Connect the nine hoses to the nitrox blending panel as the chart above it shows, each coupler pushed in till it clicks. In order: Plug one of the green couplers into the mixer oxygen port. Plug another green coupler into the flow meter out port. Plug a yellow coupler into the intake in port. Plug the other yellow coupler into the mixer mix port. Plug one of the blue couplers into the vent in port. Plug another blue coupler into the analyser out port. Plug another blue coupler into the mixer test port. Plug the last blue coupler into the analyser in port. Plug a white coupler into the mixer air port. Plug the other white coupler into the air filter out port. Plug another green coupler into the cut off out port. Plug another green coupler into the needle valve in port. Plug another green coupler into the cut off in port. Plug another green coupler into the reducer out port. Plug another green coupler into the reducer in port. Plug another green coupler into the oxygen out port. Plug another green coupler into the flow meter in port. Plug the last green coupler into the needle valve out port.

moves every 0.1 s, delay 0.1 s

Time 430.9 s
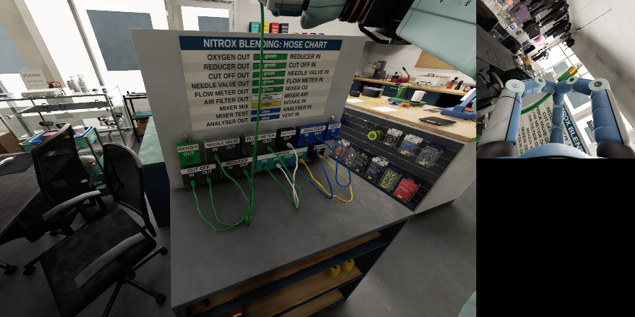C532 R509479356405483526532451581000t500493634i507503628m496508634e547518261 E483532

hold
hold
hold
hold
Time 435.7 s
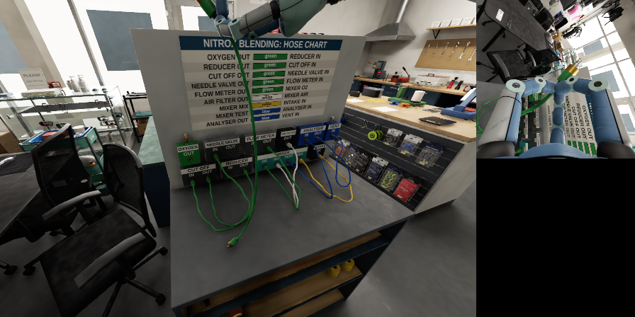C532 R494495338410529532516453587000t500493634i507503628m497509634e544516241 E483532

R517523504493510485500
R518523504493511486500
R519522503493513487500m523479472
R520522504493514488500
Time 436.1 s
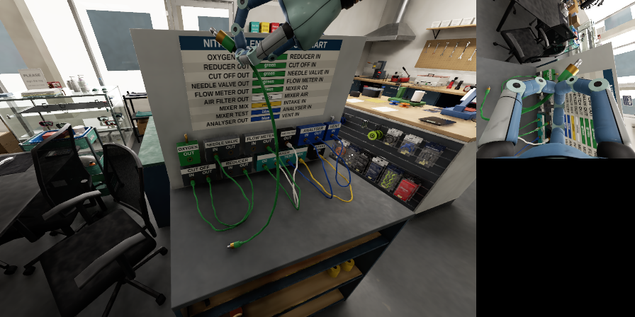C532 R503507340426553542521460589000t500494634i507503628m497509634e544516238 E483532

R521523505493515490500
R523525506493516491500t500520482m523479471
R526527507494516492500
R530529508494516492500
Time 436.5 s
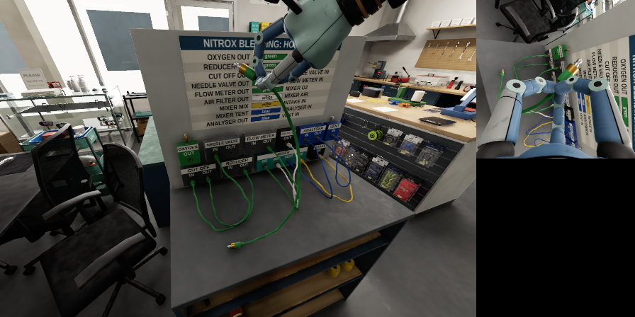C532 R514519343444566550536465586000t500494634i508503628m498509635e544517234 E483532

R534531510494517493500
R537532511495518494500
R539533513495518495500
R539533514495517496500
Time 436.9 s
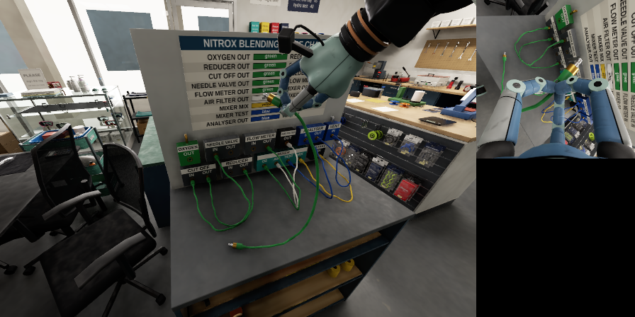C532 R528531347461573556552467579000t500494634i508503628m498509635e543517232 E483532

R540534515496516497500
R539535515496515498500
R535537517495514499500
R530540520495513501500
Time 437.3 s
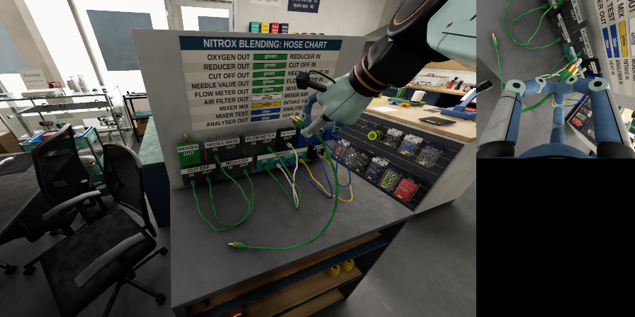C532 R547548355478579558570471566000t500494634i508503628m498509635e540517236 E483532

R522544523494511502500
R513547525493509504500
R501547527493506506500
R491546527493503507500
